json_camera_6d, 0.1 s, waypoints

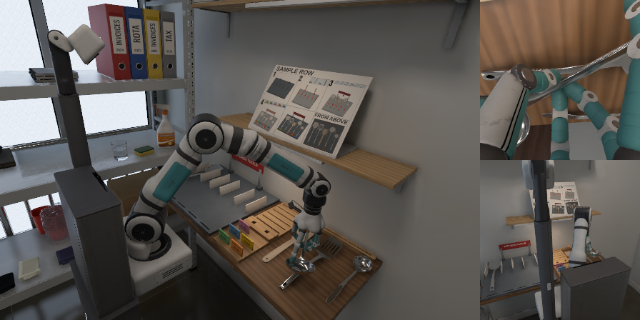R 240 315 971, -7 92 37, 93 19 -31, 8, tips 0 -12 146, 89 -29 145, 7 10 146, -7 10 146, -90 -30 145. Base. Camera 748, 6 -91 -41
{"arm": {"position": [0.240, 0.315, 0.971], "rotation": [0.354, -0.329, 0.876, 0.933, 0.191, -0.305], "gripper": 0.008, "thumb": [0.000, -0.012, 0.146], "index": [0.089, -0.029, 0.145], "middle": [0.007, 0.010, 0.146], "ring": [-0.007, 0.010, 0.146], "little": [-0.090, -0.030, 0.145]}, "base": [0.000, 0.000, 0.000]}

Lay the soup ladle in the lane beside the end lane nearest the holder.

{"arm": {"position": [0.188, 0.279, 1.034], "rotation": [-0.111, -0.382, 0.918, 0.992, 0.006, 0.122], "gripper": 0.000, "thumb": [0.000, -0.004, 0.142], "index": [0.090, -0.030, 0.145], "middle": [0.005, 0.004, 0.142], "ring": [-0.005, 0.003, 0.142], "little": [-0.090, -0.030, 0.145]}, "base": [0.000, 0.000, -0.001]}
